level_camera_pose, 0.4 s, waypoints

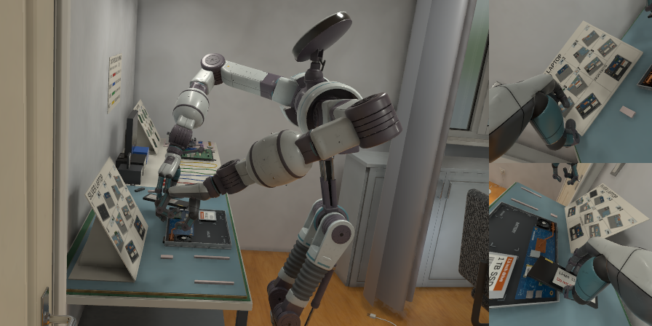R -239 660 1884, -1 100 0, -33 0 -94, 36, tips 20 32 153, 33 87 154, 10 91 154. L -170 584 1402, -35 91 -21, 92 30 -24, 16, tips 24 -32 133, 26 -84 135, 9 -54 93. Base. Camera 751, 3 25 97, 99 -11 0
R440665721499600500467500406036t500500500i500500500m500500500 L458646600465591479592530476016t500500500i500500500m500500500 B500500500

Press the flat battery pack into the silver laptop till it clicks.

R458665704499600500425499433022t503520494i499493498m499490497 L458646601465591479592530476017
